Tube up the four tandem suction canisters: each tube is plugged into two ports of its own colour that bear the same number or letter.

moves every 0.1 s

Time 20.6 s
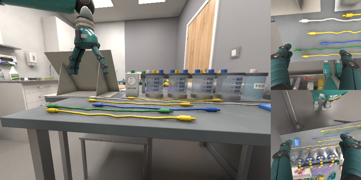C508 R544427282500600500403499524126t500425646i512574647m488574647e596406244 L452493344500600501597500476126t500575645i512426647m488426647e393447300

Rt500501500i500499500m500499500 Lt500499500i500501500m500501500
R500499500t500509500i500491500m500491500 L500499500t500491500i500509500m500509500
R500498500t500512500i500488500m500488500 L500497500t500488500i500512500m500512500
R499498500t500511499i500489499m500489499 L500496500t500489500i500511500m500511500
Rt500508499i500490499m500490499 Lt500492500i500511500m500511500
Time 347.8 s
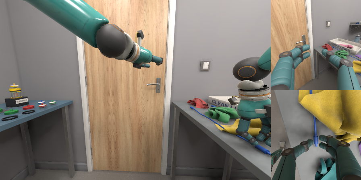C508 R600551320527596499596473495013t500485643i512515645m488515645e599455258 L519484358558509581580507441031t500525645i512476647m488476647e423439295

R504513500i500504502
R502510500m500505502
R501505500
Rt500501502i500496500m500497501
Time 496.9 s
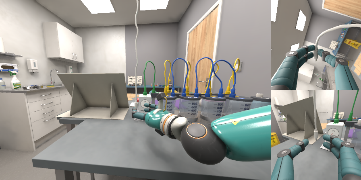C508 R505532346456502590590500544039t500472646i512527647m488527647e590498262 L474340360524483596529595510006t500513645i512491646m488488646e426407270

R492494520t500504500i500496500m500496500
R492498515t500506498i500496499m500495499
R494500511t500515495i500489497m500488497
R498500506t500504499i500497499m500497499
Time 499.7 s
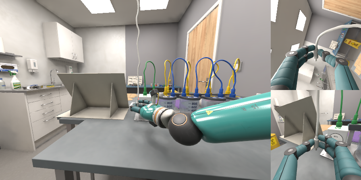C508 R503531354456502590590500544007t500489644i512513646m488513646e585497265 L474340360524483596527596510006t500513645i512491646m488488646e426407270

R514495498500502500500 L502510499503501512500e486502499
R519493497501503499500 L503515499504502518500
R525491495501505499500 L504518497505503524500
R530491494500506500500 L505524498506503528500
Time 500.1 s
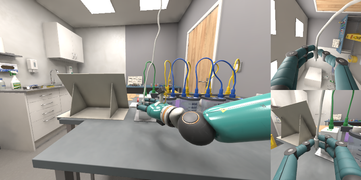C508 R511528353460501592592499540007t500489644i512513646m488513646e591495263 L476347359531485594501599516006t500513645i512491646m488488646e419410270

R534488494501506500500 L506525497508503529500
R535486494501506500500 L506525496508504529500
R536487494501506500500 L506525496509504530500e481507497
R536486494501506500500 L506526496509504530500
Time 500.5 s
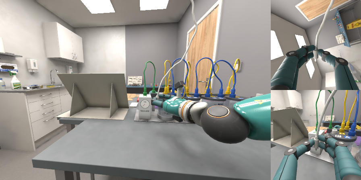C508 R527522350469500595595498531007t500489644i512513646m488513646e601490257 L479358357541489590460587529006t500513645i512491646m488488646e410413270

R537487493501507500500 L507527496509505529500
R538484493502507500500 L507527495511506529500
R538486493501507500500 L507529496511506529500
R538486494501507500500 L507529497511506528500
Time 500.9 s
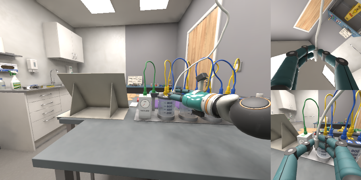C508 R543516347479499598598498521007t500489644i512513646m488513646e611485250 L482370355551495586430556545006t500513645i512491646m488488646e403417271

R537486494501507500500 L507527496513505527500e489506499
R536488494501507500500 L507527497514505527500e490505498
R533488494501506499500 L506525497515504527500
R530490494501505499500 L507527499515503527500
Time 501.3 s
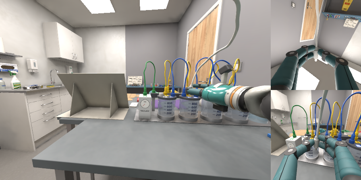C508 R559511344489498599599497511007t500489644i512513646m488513646e618480242 L485382354558500582419513557006t500513645i512491646m488488646e399420271

R527490495501505500500 L506524499517502526500
R526491496501505500500e508489488 L506524500518501526500
R524491496500504500500 L506524500519501526500
R523491496500504500500 L505523500519501526500
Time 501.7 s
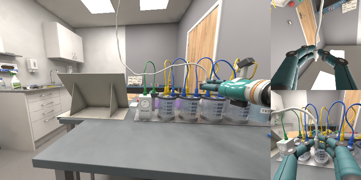C508 R571506342496497600600497504007t500489644i512513646m488513646e622475236 L488392353559501581424466556006t500513645i512491646m488488646e396423271

R522492496501504500500 L506524501519501527500e497503500
R522492496501504500500 L507524500520501527500e499500499
R523492496501504500500 L508525500519500526500
R524490496501505500500 L509525499518501526500
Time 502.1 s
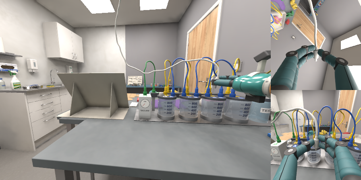C508 R581502340502496600600497498007t500489644i512513646m488513646e625472231 L491403353559501581447425539006t500513645i512490646m488488646e395424271

R524491496500505500500 L511528500518501527500
R525491496500504500500 L513530500518501527500
R526491496501504500500 L515532500518500527500
R527491495501505500500 L517533499518500527500
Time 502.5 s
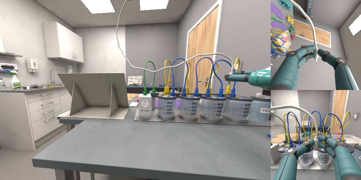C508 R592498338508495600600497491007t500489644i512513646m488513646e627470225 L497416353558503581484402515006t500513645i512490646m488488646e397425273

R528491495501506500500 L518535499518501526500e511499508
R529489495501506500500 L519537498518502526500
R531489495501505500500 L520538498519502526500
R531491495500505500500 L522542499519502526500
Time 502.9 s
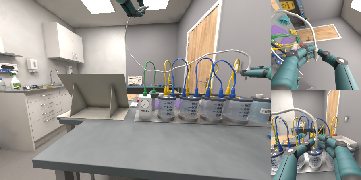C508 R605494336516494598599497483007t500489644i512513646m488513646e629467219 L505433353558503581524404487006t500513644i512490646m488488646e402426278

R532488495501506500500 L523540499520503525500
R532487495501506499500 L522539498521503525500
R533488494501506499500 L522542498522504524500
R534488494501506500500 L523543498522505523500
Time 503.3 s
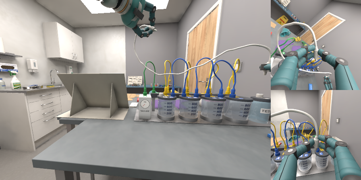C508 R620489333525492596597496475007t500489644i512513646m488513646e630464213 L515451352561500579555428458006t500513644i512490646m488488646e411429285

R534489494500506500500 L523544499522505522500
R534488494501506500500 L523543499523506521500e527516518
R533487494501506500500 L523543499523506519500e527519518
R532488495501506500500 L522542498523506517500e527522517
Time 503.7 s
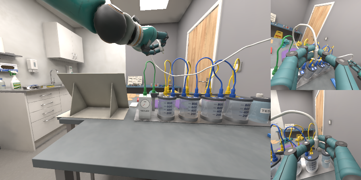C508 R635484331534491594594497466007t500489644i512513646m488513646e631462208 L526470351568495573568467434006t500513644i512490646m488488646e423437293

R528488495501506500500 L519535499521506514500
R523492496501504500500 L515529499517505511500
R516495497500503500500 L510521499512503507500
R509497498500502500500 L506511499507502504500
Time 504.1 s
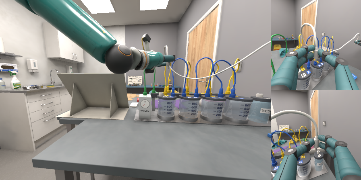C508 R645480329540490591592497460007t500489644i512513646m488513646e631461205 L533483351574488566566497425006t500513644i512491646m488488646e431445298

L502505500503501502500
R501500500
hold
hold
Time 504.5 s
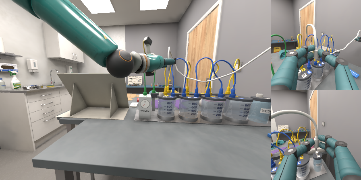C508 R647479329540490591591497459007t500489644i512513646m488513646e631461205 L533484351575488565565501424006t500513644i512491646m488488646e432446299

hold
hold
L500499500
L500499501
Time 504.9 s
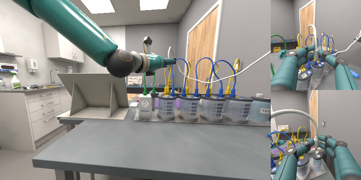C508 R647479329540490591591497459007t500489644i512513646m488513646e631461205 L533484351575488565565500424006t500513644i512490646m488488646e432446298

hold
hold
hold
hold
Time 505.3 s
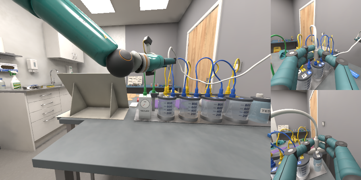C508 R647479329540490591591497459007t500489644i512513646m488513646e631461205 L533484351575488565565500424006t500513644i512490646m488488646e432446298

B507502500
B521506500
B535510500
B542512499
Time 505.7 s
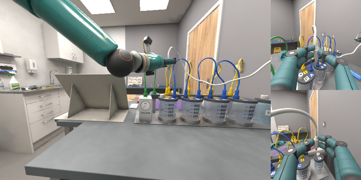C508 R647479328540490591591497459007t500489644i512513646m488513646e631461206 L533483351575488565565501424006t500513644i512490646m488488646e432446300

L500503505500500500500 B540511499
B529508500
B512503500
hold
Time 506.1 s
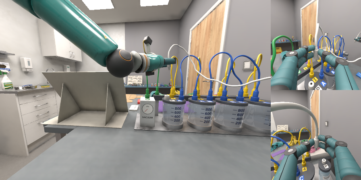C508 R646480329540491591591497459007t500489644i512513646m488513646e631460204 L533484351575488565565500424006t500513644i512490646m488488646e432446297

L500497494
hold
hold
hold
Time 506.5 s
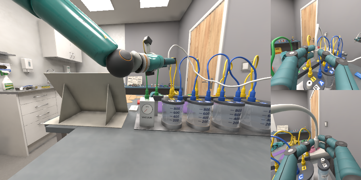C508 R647480329540490591591497459007t500489644i512513646m488513646e631461205 L533484351575488565565501424006t500513644i512490646m488488646e432446298

hold
hold
hold
hold
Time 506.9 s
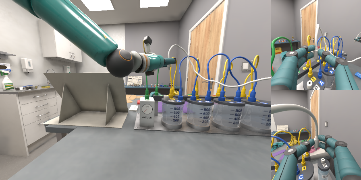C508 R647479329540490591591497459007t500489644i512513646m488513646e631461205 L533484351575488565565501424006t500513644i512490646m488488646e432446299

hold
hold
hold
R500505501499500500500 L500504501
R501512504498500500500 L501510504499499501500
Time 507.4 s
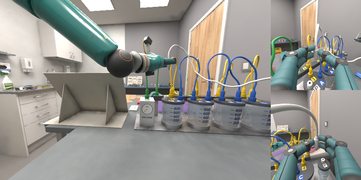C508 R647480329540491591591497459007t500489644i512513646m488513646e631461205 L533484351575488565565501424006t500513644i512490646m488488646e432446299

R501522507496501500500 L502519508498498503500
R502530509495501500500 L503527511498497505500
R502534510494501500500 L503538515497496506500
R502534510494501500500 L504543517496496506500
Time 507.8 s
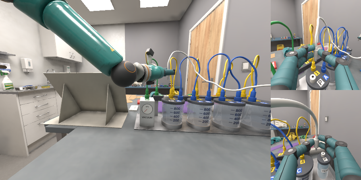C508 R647492332541497591591494458007t500489644i512513646m488513646e631465211 L534496356573495568569503427006t500513644i512490646m488488646e437452301

R501530509495501500500 L502536511
R501524507496501500500 L501524504499499502500
R501515504497501500500 L500513501
R500508502 L500507500
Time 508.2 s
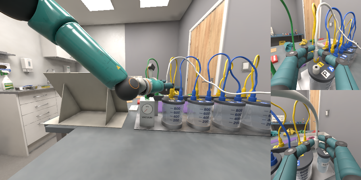C508 R648503336543503590590491458007t500489644i512513646m488513646e630469216 L535508359571499570570503429006t500513644i512490646m488488646e440459302

R500504501
L500501500
L500500500
Le503498499
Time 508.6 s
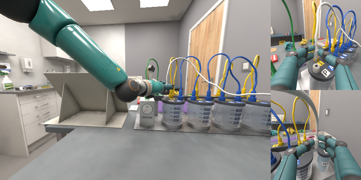C508 R648504336543503590590491457007t500489644i512513646m488513646e630469216 L535509359571500570570503429006t500513644i512490646m488488646e440459302

hold
hold
hold
hold
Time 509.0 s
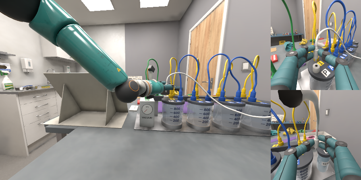C508 R648504336543503590590491457007t500489644i512513646m488513646e630470216 L535509359571500570570503429006t500513644i512490646m488488646e441459302

hold
hold
hold
L500504499501500499500
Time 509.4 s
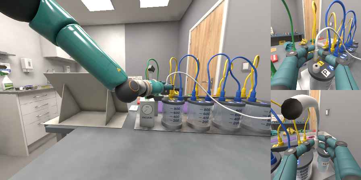C508 R648504336543503590590491458007t500489644i512513646m488513646e630470216 L535509359571500570570503429006t500513644i512490646m488488646e441459302

L501509499
L501511499501500500500
L501509499
L500509499
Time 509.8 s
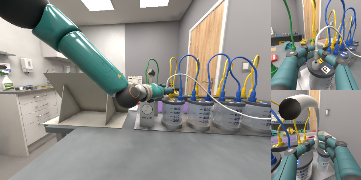C508 R648504336543503590590491457007t500489644i512513646m488513646e630470216 L535513359571498570570504429006t500513644i512490646m488488646e442463303

L500509500
L500508500
L500510500
hold
